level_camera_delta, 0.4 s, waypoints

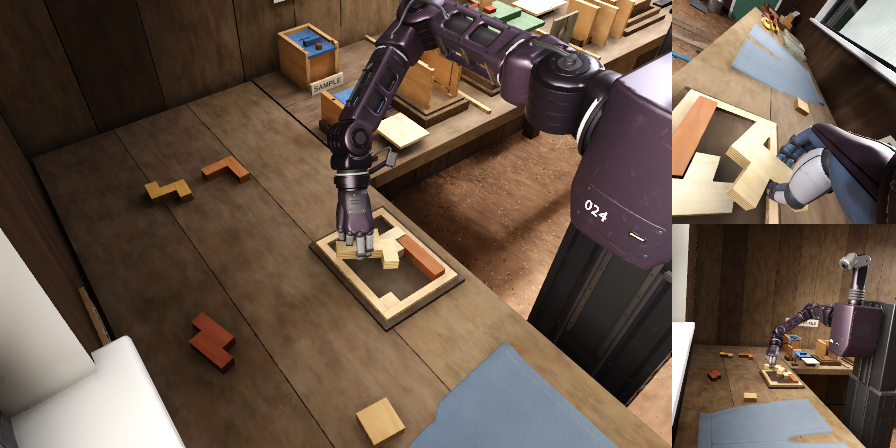R 38 719 641, -1 100 0, 11 0 -99, 22, tips 13 21 104, 20 56 105, 5 56 105, -9 36 47, -18 35 43. Base. Camera 795, -1 72 70, 100 1 0

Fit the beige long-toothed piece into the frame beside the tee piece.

R539510480500447499485t501516496i499492498m499493498r500500500l500500500 B500500500
